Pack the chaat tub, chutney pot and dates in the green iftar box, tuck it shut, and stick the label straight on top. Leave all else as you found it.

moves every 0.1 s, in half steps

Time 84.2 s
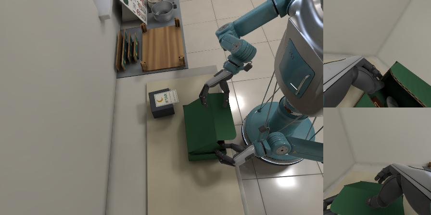C559 R525692361496571430400502507056t515511625i522583625m504583625e553694457 L525719325417527548550500586003t516464624i522446626m504447624e646728317

R499514494500498500500m500502500
hold
R500500500
hold
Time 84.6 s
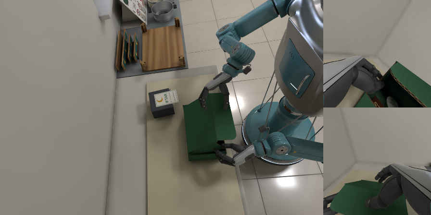C559 R525693360497571430400502506061t515509625i522585625m504585625e553694457 L525719325417527548550500586003t516464624i522446626m504447624e646728317

R499504503499500498500 Lt501494498i498508497
R499514503500500496500 Lt500498500i499502500m500501500
R498526504500500493500 Lt500501500i500499500m500499500
R496530505500500493500 Lt500501500i501499500m500498500
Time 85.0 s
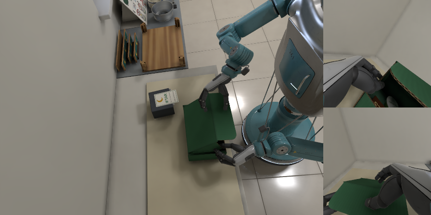C559 R525697360499571430400505506061t515509625i522585625m504585625e554696457 L525719325417527549551500586005t516466624i522444627m504447624e646728317

R497528507500500493500 Lt500502500i501498500m500497500
R499516503 Lt500502500i500498500m500497500
L506500501t500505500i500493499m500494500
R500502500 L526500500t500504500i500492498m500494501
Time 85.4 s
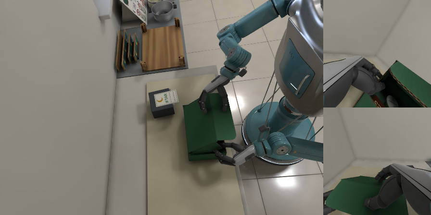C559 R525699361501571430400508506061t516508625i522585625m504585625e555698458 L526719325417528549551500586013t516469624i522439626m504442624e647728316

R500504500501500502500t500501500i500499500 L548500494t500501500i499493498m500494501
R503510501499500514500m500499500 L552500470i499498500e557476474
R504516500498500527500 L541500449i499501501m500498501e548466456
R504520500499500536500t499507500i499496500m500498500 L524500440e533466454
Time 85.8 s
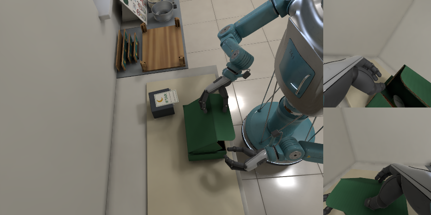C559 R525701361492570429400495506061t516509625i522584625m505585625e556699460 L535720318417528549551500586018t516469624i521436626m504437625e657724312

R504522500500500538500 L513500449e519474462
R502522499499500540500 L505498471t499500500e508484479
R500522500499502540500t499507500i500497500m499496500 L500500488e502496492
R497520499499502540500i500497500 Le498500501
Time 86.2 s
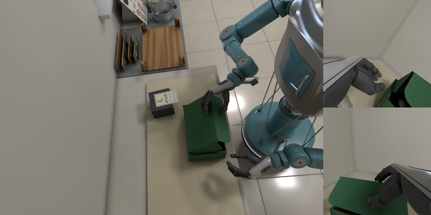C559 R525705361473565429406468507053t516513625i521579625m504583625e559704463 L536719313417528549551500586018t515469624i521437626m504437625e660720307

R497522499499500540500t499507499i500496499m500496499
R494520499498500539500t499509499i500495500m500495500e515516512
R494520499499500536500t499510499i500495500m500495500e512516509
R492518498500500535500t499505499i500499500m500497500e513516506
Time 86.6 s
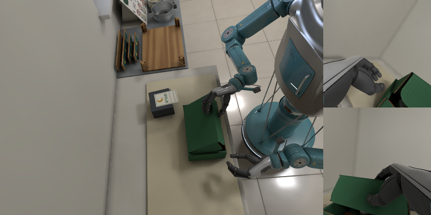C559 R524708361457555428417444507044t517518624i521575625m504579625e562708466 L536719313417528549551500586018t515469624i521437626m504437625e660720307

R494520499501500532500e515516505
R502528499500502526500e517518504
R510536501500502519500t499500500i500499500e517520501
R514534501499500503500i500499500
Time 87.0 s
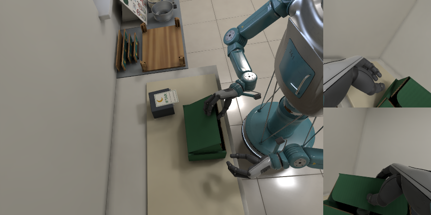C559 R525713361449547429427432507043t517520624i521575625m505579625e566711466 L536719313417528549551500586018t515469624i521437626m504437625e659720307

R514524501500500488500t499499500i500501500m500501500
R512514500500500474500t500499500m500501500
R511508498501500464500t500501500
R512508500501500460500t500499500m500499500e494492494
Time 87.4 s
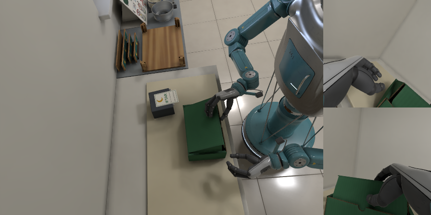C559 R528715361459557429415447507047t517518624i521577625m505583625e567712466 L536719313417528549551500586018t515469624i521437626m504437625e659720307

R513510499500500462500t500497500i500503500m499501500e494492494
R513520499502500468500t499494500i500506500m499502500
R513532499501500476500
R511542498501500486500t499496501m499499500
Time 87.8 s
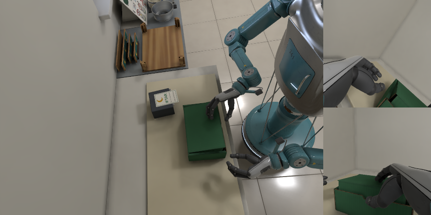C559 R531720361471564429407465507057t516513624i521582625m505588625e567712465 L536719313417528549551500586018t515469624i521437626m504437625e659720307

R507536500t499499501i500500501m499496500
R504506500t499500500i500499500m499495499
R500476500t499502500i500498500m499496500e489490497
R499458498m500495500e482484494
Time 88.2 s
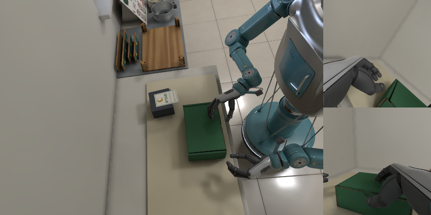C559 R532720361472565429406466506054t515513624i521581625m504583625e567713465 L536719313417528549551500586018t515469624i521437626m504437625e659720307

R500460500t500504500i500498500m501500500e485486495
R500476500t500509499i500494500m500498500
Rt500501500i500499500m500499500
Rt500497500i500502500m500498500
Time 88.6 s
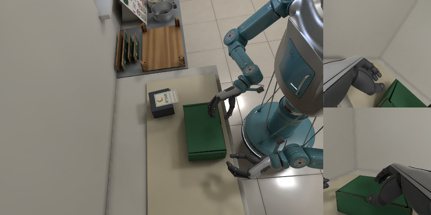C559 R532716361472565429406466507047t515518624i521578625m504581625e565711465 L536719313417528549551500586018t515469624i521437626m504437625e659720307

Ri500503500
Rt500498500i500501500m500498500
R494498506502500503500 L486496508496506498500
R484494517504500507500m500499500 L465488524492514495500
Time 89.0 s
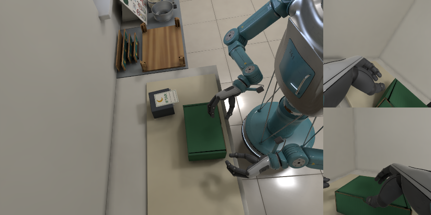C559 R531716362471565430407464506051t515514624i521580625m504580625e565711465 L534719314419529551553501585018t515469624i521437626m504437625e658720306

R473488528506500513500t500502500i500499500 L443482537488524491500
R464484541509500518500t500507500i500496500m500498500 L429476549484530489500
R457484548511498521500t500502500i500499500m500499500e484476550 L423474550483532487500
R454486552509498523500t500509499i500494500m500496500e484472554 L424474549482532485500
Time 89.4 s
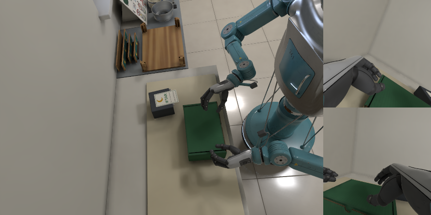C559 R523713370463565434412452503045t515518624i521578625m504578625e563708472 L520714324434541562570505571018t515469624i521437626m504437625e640713293

R454490552509498523500t500501500i500498500m500498500 L431478545481532484500
R455492553512498523500t500504500i500497500 L441482541480532487500
R454498554512500523500t501510498i500493499m500496499 L450486533481532488500
R452502555512502523500t500501500i500499500m500499500 L460490527482534490500
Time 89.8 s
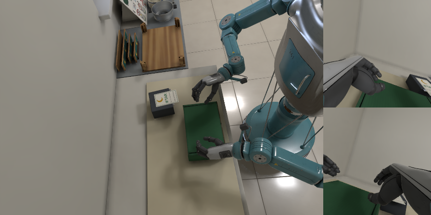C559 R513712382452563438421438498032t516526623i521571625m504574625e562703483 L509712332453556568585506553018t515469624i521437626m504437625e621701286

R453510553513504520500t500506499i500495499m500497500e504486540 L469494519485536491500
R455514549513506520500t499496501i500500501e504488533 L478496514486536492500
R456522546513508520500t500499500i500499500m500500501e507496524 L484498508484536493500
R457530545513512520500t500505499i500496499m500498499e511504514 L485498507485536495500
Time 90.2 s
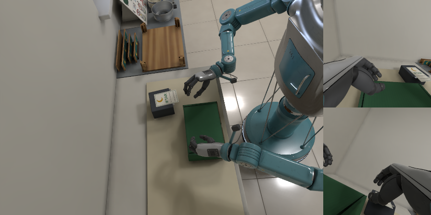C559 R503715392441560447431428495032t515525624i521570625m504574625e563701490 L505712335475566571596506529017t515469624i521437626m504437625e611691284

R460536541514512519500t500498500i500499500m500499500 L488498507485536495500
R460540539513512518500t500503500i500497500m500498500 L490498506485536495500
R464544534512512516500t500497501i500501501 L490498506485536495500
R467542527510510517500t500501500i500499500 L491498508485536495500
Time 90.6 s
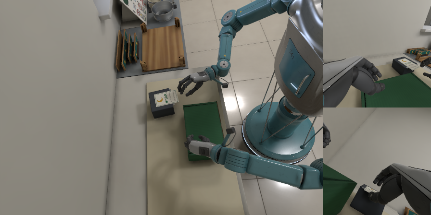C559 R495723400429556458441420494029t515526624i521568625m504572625e565704491 L504711336495573568600504503017t515469624i521437626m504437625e602688288

R473536521509506515500t500498501i500502500m500498500 L493498507485534495500
R482526516507504512500 L495498503485528495500
R491514508 L497498502491518496500
R497506502t500499500 L498498501494508499500
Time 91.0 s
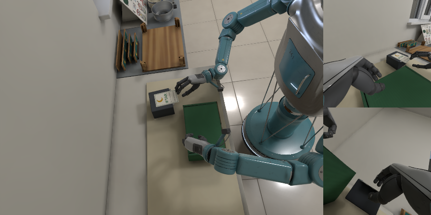C559 R491728403424553462446416492030t515525625i521570625m504570625e567706490 L503711337509579561599500485017t515469624i521437626m504437625e594685292

hold
L500500500500500500500
hold
hold
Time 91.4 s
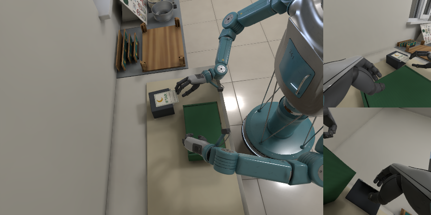C559 R491728403424553462446416492031t515524624i521570625m504570625e567706490 L503711337509579561599500485017t515469624i521437626m504437625e593685293

R485500495t500501500
R469500491t500505499i500498500m500499500
R463500490t500502500m500498500e483492480
R469498491t500502500i500499500m500499500e484490482 L500500500
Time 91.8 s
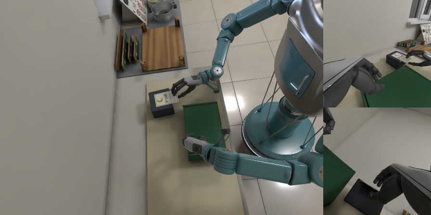C559 R485728401424553462446416492026t515527624i521568625m504569625e565706487 L503711337509579561599500485017t515469624i521437626m504437625e593685293

R472498493t500505499i500497499m500498499
R477498493t500503500i500496500m500496500
R488492496i500499500m500499500
R500486500t500499501m500500501
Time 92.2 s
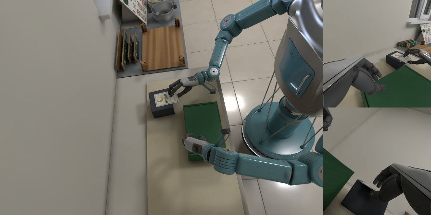C559 R482727400424553462446416492021t515530624i521566625m504566625e563704484 L503711337509579561599500485017t515469624i521437626m504437625e593685293

R507482503t500502500i500496500m500496500
R508484502t500503500i500497500
R504490500i500496500
R502496499t500503500i501500500m500499500
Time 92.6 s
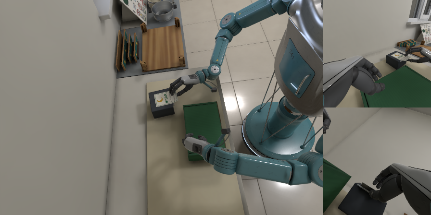C559 R483724401424553462446416492015t515532624i521562625m504562625e563704486 L503711337509579561599500485017t515469624i521437626m504437625e593685293

Rt500506498i500497499m500499499
Rt500503500i500496500m500496500
Rt500503500
Rm500497501
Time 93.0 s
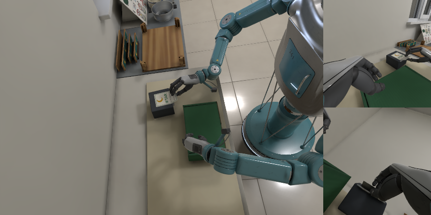C559 R483724401424553462446416492008t515536624i521559625m504559625e563704486 L503711337509579561599500485017t515469624i521437626m504437625e593685293

Rt500503500i500496500m500496500
Rt500503500m500495500
Rt500503500i500496500m500495500
Rt500503500i500496500m500495500
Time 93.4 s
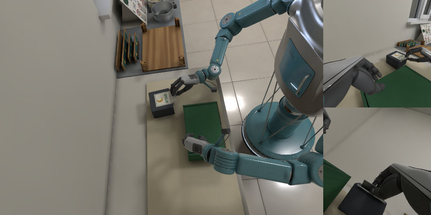C559 R483724401424553462446416492000t516539624i521555625m504554625e563704486 L503711337509579561599500485017t515469624i521437626m504437625e593685293

Rt500503500i500496500m500496500
Rt500503500i500496500m500500499
Rt500501499i500499499m500499499
Rt500505498i500497498m500497498
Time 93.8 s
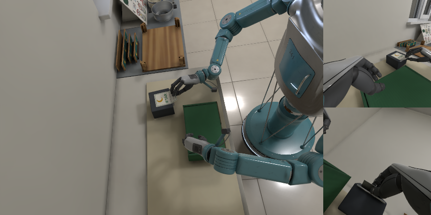C559 R483724401424553462446416492000t516539624i521553625m504553625e563704486 L503711337509579561599500485017t515469624i521437626m504437625e593685293

Rt501509496i499495497m500495498
Rt501510497
hold
hold
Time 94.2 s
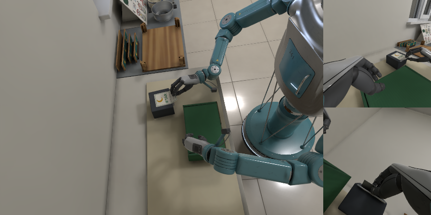C559 R483724401424553462446416492000t515541624i520552625m504552625e563704486 L503711337509579561599500485017t515469624i521437626m504437625e593685293

R496486500
R492470498
R490460499i500495498m500497499
R490460499t500508497i500494498e484478505
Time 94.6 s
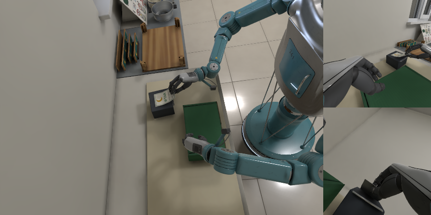C559 R481718400424553462446416492000t516541624i520553625m504552625e562702486 L503711337509579561599500485017t515469624i521437626m504437625e593685293

R490454499
R489446497
R490442499
R492440498
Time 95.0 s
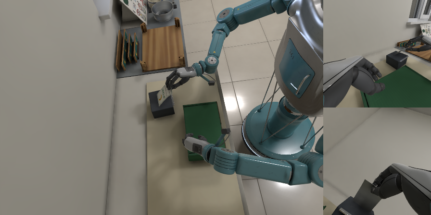C559 R479707400424553462446416492000t515541624i521552625m504552625e559697487 L503711337509579561599500485017t515469624i521437626m504437625e593685293

R493442500e484470505
R494452499e486472504
R497472499
hold
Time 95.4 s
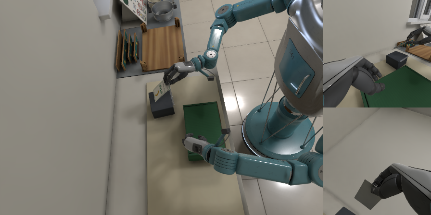C559 R478699400424553462446416492000t515541624i521552625m504552625e556692488 L503711337509579561599500485017t515469624i521437626m504437625e593685293

hold
R516502481 Lt500498500i500502500m500502500
R536506459499502503500 Lt501496499i500504499
R557508437498504504500e498526452 Lt500498500i500503500m500502500
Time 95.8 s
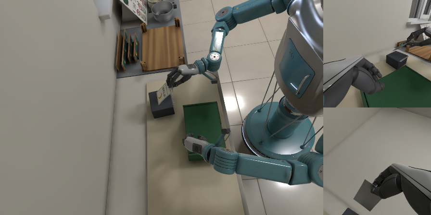C559 R483699394423552462447416492000t515541624i521552625m504552625e556694485 L503711337509579561599500485013t515467624i521439625m504438625e593685293

R569510425497506502500e501532436 Lt500499500i500502500
R576508418495508503500e506536421 L498500501t500496499i500503499m500502499
R578506417496510505500e512536413 Lt500497500i500505500m500505500
R575502416499510503500e513530407 Lt500497500i500505500
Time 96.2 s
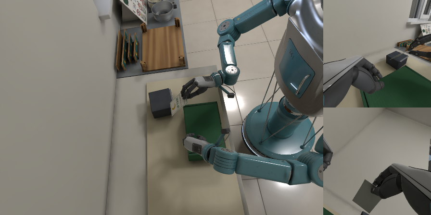C559 R499701378420549465449414498000t515541624i521552625m504552625e557701470 L503711337509579561599500485007t515464624i521443625m504442625e593685293

R575502416503510501500e517522405 Lt500498501m500504501
R574506414505506497500e519516406 Lt500497501i500505500m500505500
R570510415507502496500e523512411 Lt500496500i500505500m500506500
R560516426509502495500e519502420 Lt500495500
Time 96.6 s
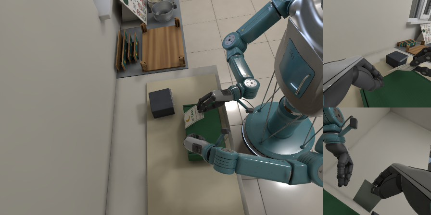C559 R513702360420552470447415497000t515541624i521552625m504552625e561704451 L503711337509579561599500485000t515461625i521448626m504448626e593685293

R548522440507502496500e510488433 Lt500497499m500501499
R527528464506502499500e508490460 L500500500t500493498i499505498m500502499
R512534485e508502483 Lt501489496i499508497m500504498
R509538499 Lt501491497i499507497m500503499
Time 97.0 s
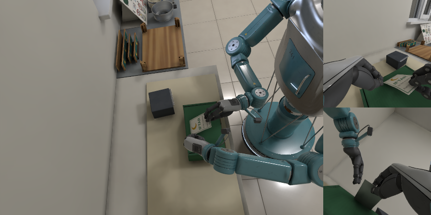C559 R519709354420553474446416495000t515541624i521552625m504552625e564704442 L503711337509579561599500485000t515458624i521449625m504451624e593685293

R513534502 Lt501496499i500503499m500501500
R514532501
R516532499 Lt501497499
R514530501 Li500503499
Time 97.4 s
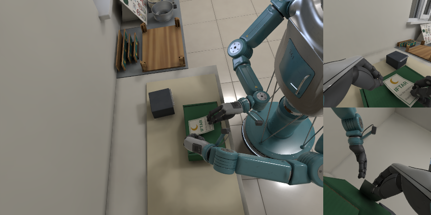C559 R522715354420553473446416495000t515541624i521552625m504552625e566707442 L503711337509579561599500485000t515459624i521449626m504450625e593685293

R513528502
R507518500
hold
Lt500497499
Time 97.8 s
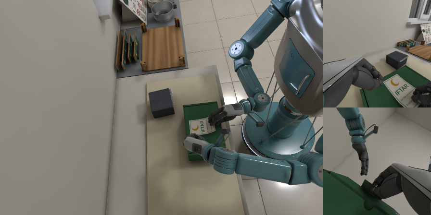C559 R523718354420553473446416494000t515541624i521552625m504552625e568709442 L503711337509579561599500485000t515459624i522449626m504450625e593685293

hold
hold
Rt501517493i499490496m501494497 L503504520
Rt503527487i499483492m501491495 L504508540
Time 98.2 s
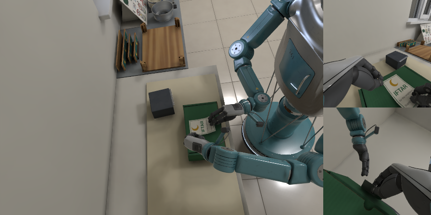C559 R523718354420553473446416494000t515541624i520552625m504552625e568709442 L504712340509579561599500485000t515459624i522449626m504451625e593685293

Rt503531484i499480490m501489494 L503512559
L503514569
Ri500480490 L504516575
L505516572
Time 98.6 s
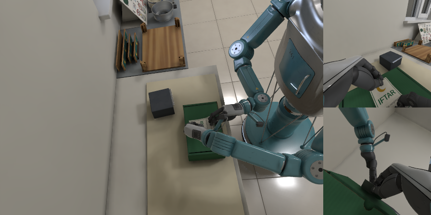C559 R523718354420553473446416494000t515542623i520552625m505551625e568709442 L504715354509579561599500485000t515459624i522449626m504451625e592688296

L503522555
L502530534
L502532515t501496499
L502526503
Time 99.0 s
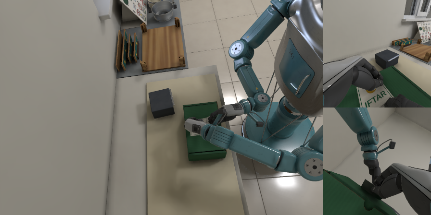C559 R523718354420553473446416494000t515542623i520552625m505551625e568709442 L504720360509579561599500485000t515459624i522449626m504451624e591691299

L501504497
L500490488m500499500
L500488455e509484480
Rt502523489i500484493m500492496 L502494426
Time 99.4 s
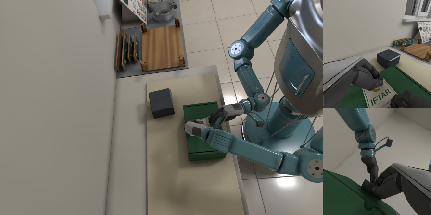C559 R523718354420553473446416494000t515542623i520552625m505551625e568709442 L505719354509579561599500485000t515458624i522449626m504450625e591690298

R497496499t501508497i500495498m500497499 L503510440t500497499
R494492499t500499500i501500500m500501500 L500522474
R496492500t501499500i502501500m500501500 L500516496
Rt500498500i500502500m500502500
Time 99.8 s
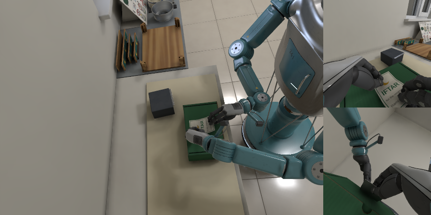C559 R523717354420554473446416494000t515540624i520553625m504553625e568708442 L505721349509579561599501485000t515459624i522449626m504451623e594690296

Rt500498500i500502500m500503500
Rt500494500i500506500m500507500
Rt500487500i501510500m500511500
Rt500486500i501509500
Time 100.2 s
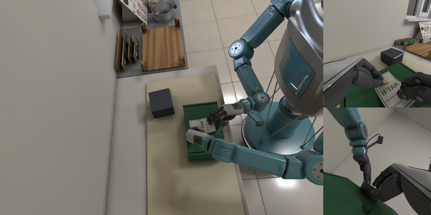C559 R523717354420553473446416494014t515532624i520561625m504561625e568708442 L505721349509579561599501485000t515459624i522449626m504451624e594690295

Rt500487500m500506500
Rt500492500i501503500
hold
hold
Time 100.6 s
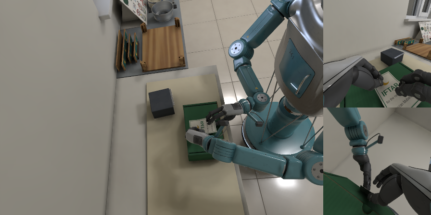C559 R522717354420553473446416495028t516522624i521565625m504565625e567708442 L505721349509578561599501485000t515459624i522449626m504451623e594690295

Rt499500500
Rt499502500 Lt501496499
Rt499503500 Lm500499501
Rt500504501
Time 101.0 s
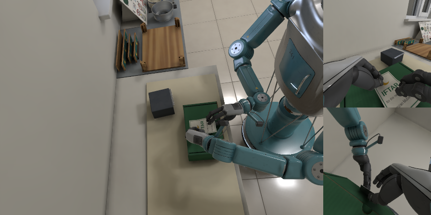C559 R522717354420553473446416495026t515524624i521565625m504565625e567708442 L505721349509579561599501485000t515459624i522449626m504451624e594690295

hold
Rt500503500 Lt500497499
Rt500503500
hold
